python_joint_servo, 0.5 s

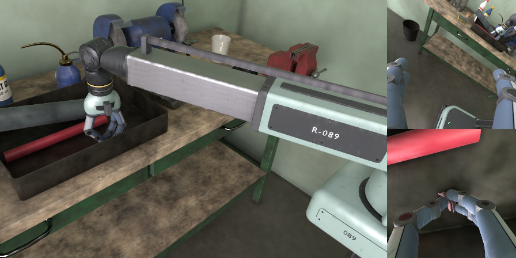R joints 68 91 262 -1 -90 122, 308 -806 21, 0 -2 -100, -99 17 0, 4, tips 0 -14 145, 12 1 147, -12 13 145. L joints 5 100 137 62 -95 38, 614 7 241, 8 -87 -48, -85 -31 42, 126, tips 0 75 145, 12 -74 147, -12 -74 147. Torso joints 599. Camera 641 -160 581, -58 -56 -59, -73 68 7
right.servo_j([1.182, 1.583, 0.262, -0.012, -1.565, 2.130])
right.gripper.move(0.004)
right.move_thumb(0.000, -0.014, 0.145)
right.move_index(0.012, 0.001, 0.147)
right.move_middle(-0.012, 0.013, 0.145)
left.servo_j([0.093, 1.753, 0.137, 1.075, -1.661, 0.657])
left.gripper.move(0.126)
left.move_thumb(0.000, 0.075, 0.145)
left.move_index(0.012, -0.074, 0.147)
left.move_middle(-0.012, -0.074, 0.147)
torso.move(0.599)

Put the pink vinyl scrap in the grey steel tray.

right.servo_j([1.198, 1.658, 0.205, -0.012, -1.398, 2.115])
right.gripper.move(0.000)
right.move_thumb(0.000, -0.009, 0.143)
right.move_index(0.012, -0.005, 0.144)
